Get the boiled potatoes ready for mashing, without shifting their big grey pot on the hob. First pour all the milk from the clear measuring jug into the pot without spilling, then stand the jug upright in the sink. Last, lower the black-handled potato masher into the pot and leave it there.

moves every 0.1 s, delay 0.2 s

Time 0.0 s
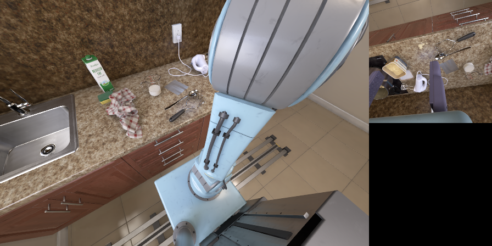C553 R557531351499600500414499450072e521518288 E470554

hold
E510494
E535480
E563463
E580454
E573457
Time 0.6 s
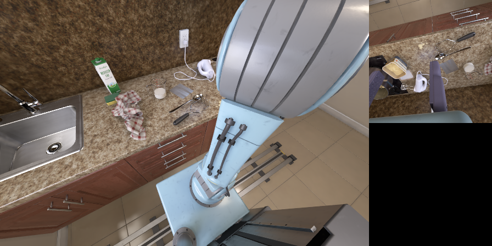C550 R570532343499600501408499460072e527519284 E476550

E548472
hold
hold
hold
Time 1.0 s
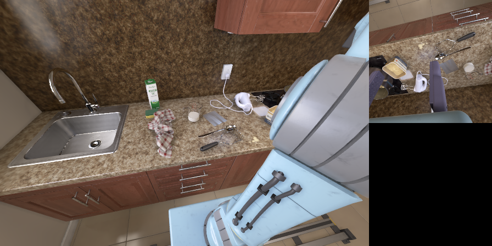C541 R595534320499600501401499484072e538521274 E491542

hold
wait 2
R497502503500502500500
R494506507500504500500
R489511514499508500500
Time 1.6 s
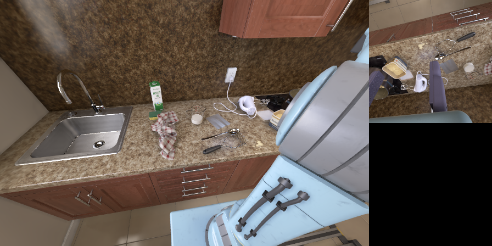C541 R595535320499600501401499486072e539521274 E491541

R485515519499511501500
R481519524499514501500
R478522528499517501497
R476523530499518501500
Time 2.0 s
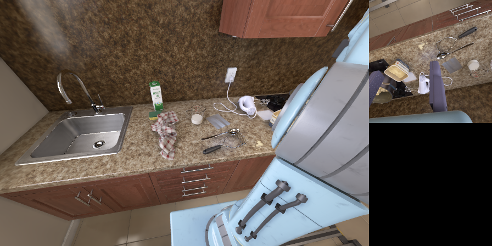C541 R590540326498600500400498499072e537521274 E491541

R476523530499518502500
R476522529499517502500
R476523530499518501500
R476523530499518501500
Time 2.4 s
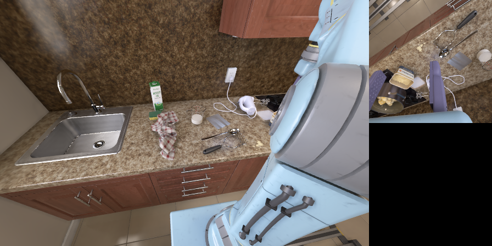C541 R580550339496600498403496526069e538521276 E491541

R476523530499518501497
R477522530499518501500
R476523530499518502500
R476523530499518502500
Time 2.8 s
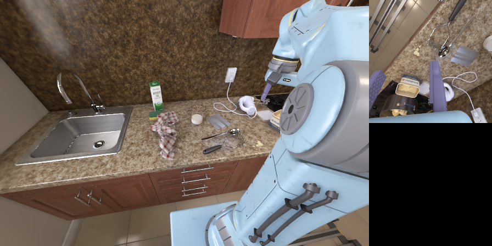C541 R569560353494600497414496550067e545521279 E491541

R476522529499518501500
R476522529499518501500e525507523
R477523530499518502500e525508526
R478523530499518502497
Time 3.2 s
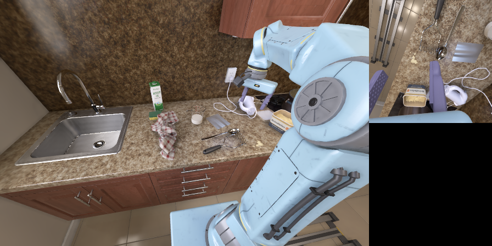C541 R559571366491600496430496572066e556524288 E491541

R476522530499518502500
R476522530499518502500
R477523530499518502500
R477523530499518501500
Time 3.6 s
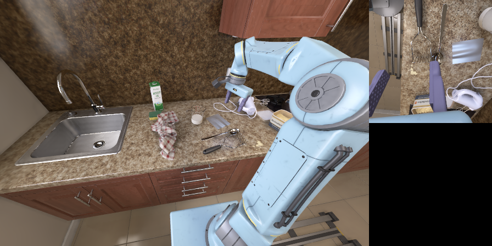C541 R548581379487599497452496588063e563528301 E491541

R477522530499518501500
R476522531499518502500
R477522531499517502497
R477522531499515501500e496519533
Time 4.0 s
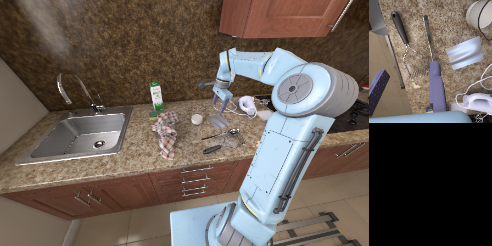C541 R538591393485599498478498597063e563534316 E491541

R476521531499513501500e494521534
R476519532499509501500e490522534
R475517533500505501500e486524535
R474517535e483527535
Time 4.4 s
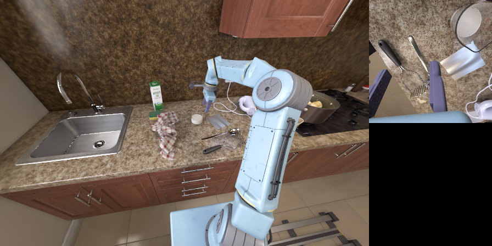C541 R527601407483599499499500600060e559543331 E491541

R473517535e480529535
R473516535e477532534
R474516534
R478514530
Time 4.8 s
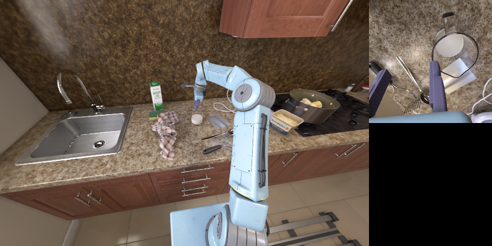C541 R515608422483598500502500600060e550557347 E491541

R481512525
R487508518
R492505511
R497502505
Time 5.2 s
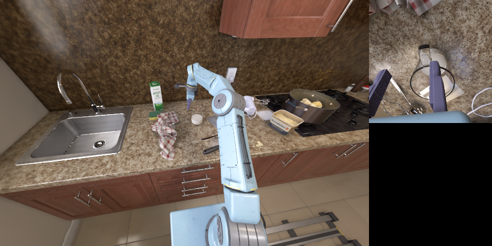C541 R506614434483599500501500600060e539570358 E491541

hold
hold
hold
R500502498500501498496
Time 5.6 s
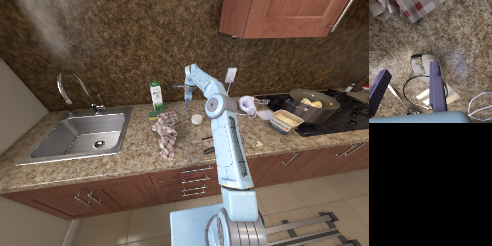C541 R505615436483599500501500600060e537572359 E491541

R501504496500501495486
R503508494500501491500
R504512493500502489494
R503516494500501491500
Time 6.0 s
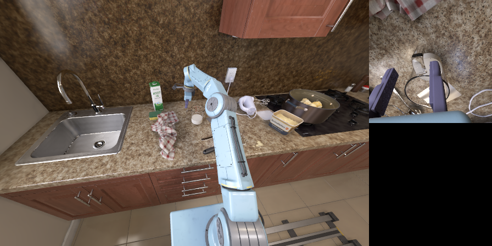C541 R505617435490600500503500600046e536570358 E491541

R502518496500501495500
R501520498500501497500
R500521499
R500521499
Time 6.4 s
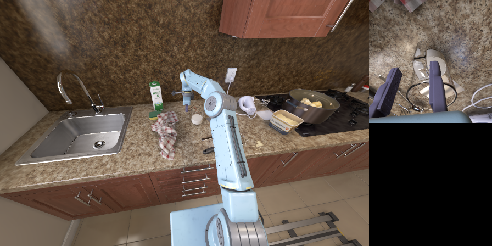C541 R506625433500600500504500600043e536569357 E491541

R500520500
R500515500e505507504
R500510500500500500460e505505503
R501505498500500500460
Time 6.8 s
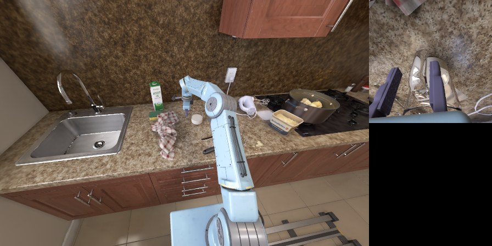C541 R506633433500600500504500600043e537571358 E491541

R499501496500500500460
R500500497500500500468
R500500498
hold
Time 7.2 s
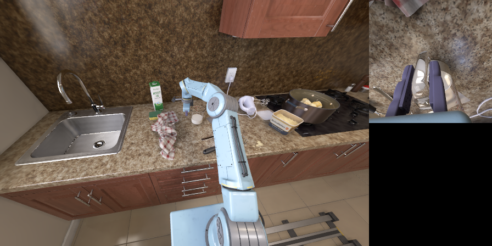C541 R506634432500600500504500600022e538571358 E491541

hold
hold
hold
hold
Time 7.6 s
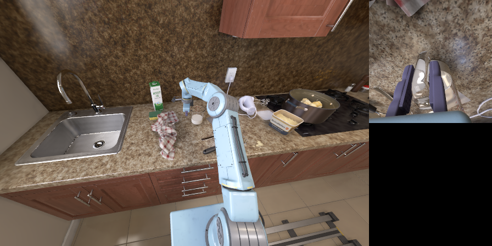C541 R506634431500600500504500600022e539570358 E491541

R500497500
R501494500
R502486498500500500500
R502478495
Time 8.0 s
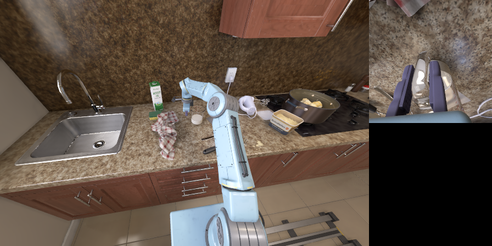C541 R506634431500600500504500600022e539570357 E491541

R503470489
R504466483500499499500
R502463476500498499500
R499463471500497499500
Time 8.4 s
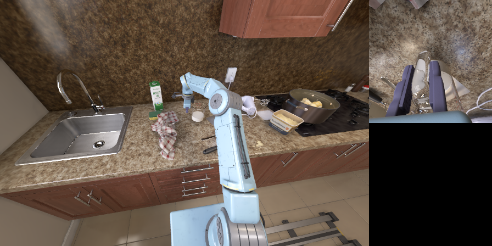C541 R508622427499600500504500600022e540562352 E491541

R494466466499494499500
R490468463499492499500e505472472
R485470460500490499500
R483472459500489499500
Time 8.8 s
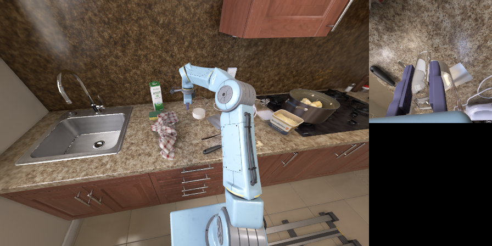C541 R505607413499600500496500600022e542549340 E491541

R482472459500489499500
R482472459499489499500
R483472458499488499500
R483474460500488499500
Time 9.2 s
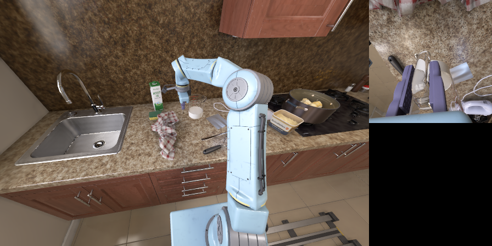C541 R497595395500600500479500598022e541538326 E491541

R485476464500490499500
R487479470500492499500e499489479
R491485479500494499500
R495491487500496500500
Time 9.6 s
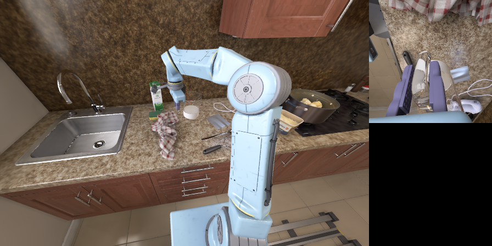C541 R490584379500600500465500594022e540531314 E491541

R497496494
R499498499500500499500
hold
R501500500
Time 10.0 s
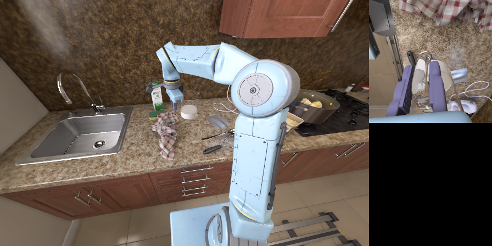C541 R489582376500600500461500592022e540530312 E491541

hold
hold
B500497500
B500491500
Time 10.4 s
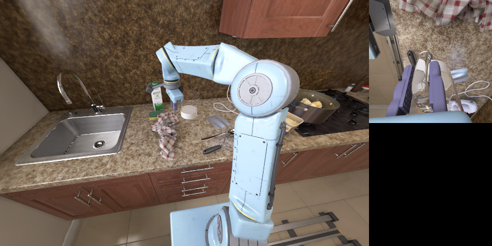C541 R489583376500600500461500592022e540530312 E491541

B500485500
B500479500
B500473500
B500466500
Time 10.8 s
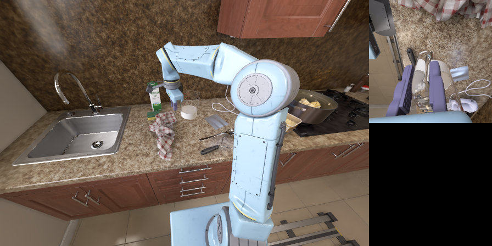C541 R489583376500600500461500592022e540530312 E491541

B500461500
B500457500
R500499500 B500452500
B500447500
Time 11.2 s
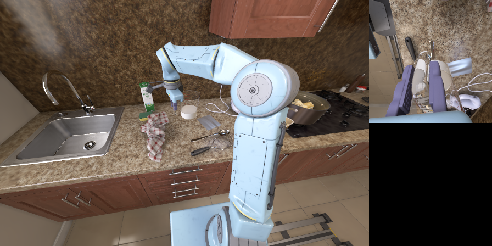C541 R489583376500600500461500592022e540530312 E491541

B500444500
B500441500
B500437500
B501434500
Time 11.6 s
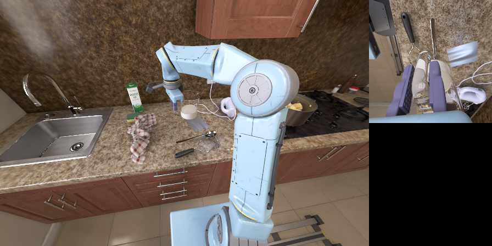C541 R489583376500600500461500592022e540530312 E491541

B501432500
B500431500
B500430500
B500430500
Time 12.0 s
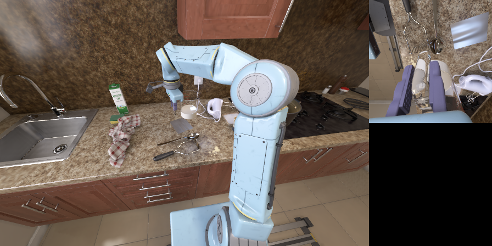C541 R489583376500600500461500592022e540530312 E491541

B500430500
B500431500
B500433500
B500434501
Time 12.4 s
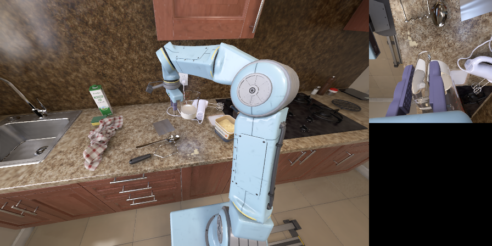C541 R489583376500600500461500592022e539530312 E491541

B500435501
B500439500
B500442500
B500447500
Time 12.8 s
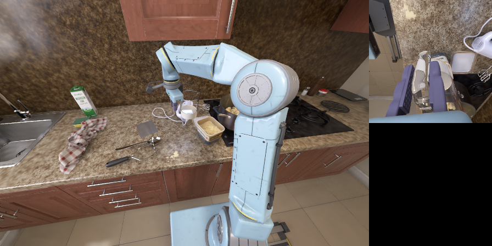C541 R489583376500600500461500592022e540530312 E491541

B500451500
B500455500
B500460500
B500465500
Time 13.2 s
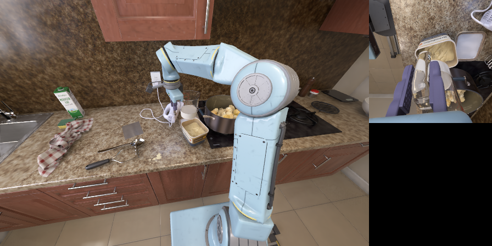C541 R489583376500600500461500592022e540530312 E491541

B500471500
B500477500
B500483500
B500489500
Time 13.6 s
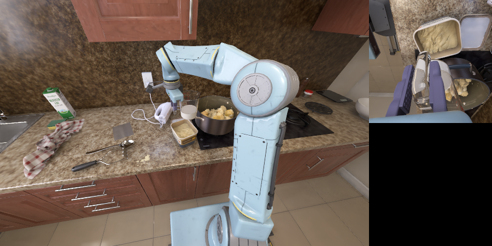C541 R489583376500600500461500592022e540530312 E491541

hold
hold
hold
hold
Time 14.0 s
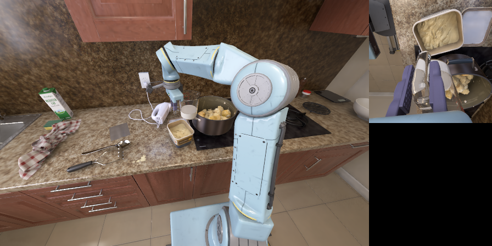C541 R489583376500600500461500592022e540530312 E491541

hold
R502498501500500501500
R506497502499500503500
R511495505497501505500
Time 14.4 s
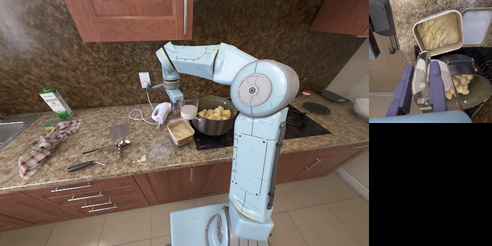C541 R489582376499600500461500592022e540530312 E491541

R515494507496501508500
R519493509496501511500
R522491511495501513500
R521490515495501513500
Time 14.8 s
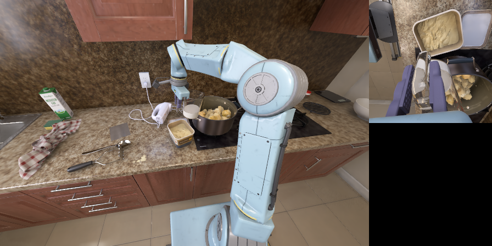C541 R495580379485599494463500593022e545530312 E491541

R519490520494501513500
R516490525494501513500
R514491530495502514500
R512492531495502514500
